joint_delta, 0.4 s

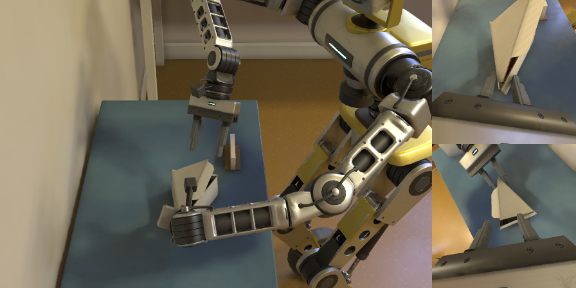R joints 109 27 -113 113 -106 44 51, 452 14 903, 38 42 -82, 72 -70 -3, 54. L joints 63 20 -49 40 -81 92 -118, 552 117 806, -20 -73 -66, -81 50 -31, 32. Torso joints 329. Base. Camera 870 1052 1835, -30 -71 -63, -92 39 0

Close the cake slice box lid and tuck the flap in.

R484456489473438496551500 L500500500498500500498495 B500500500
